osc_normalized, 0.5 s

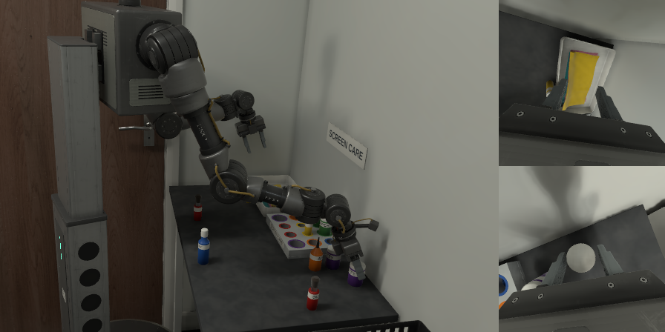R 546 -541 49, 38 -19 -91, -45 -89 0, 57. L 621 154 199, 33 -10 -94, 89 -29 35, 55. Base. Camera -414 -1382 797, 51 78 -34, 85 -52 7

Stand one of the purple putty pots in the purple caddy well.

[0.000, 0.000, -0.003, 0.000, 0.000, 0.000, 0.23, 0.000, 0.000, 0.000, 0.000, 0.000, 0.000, 0.00, 0.000, 0.000, 0.000]
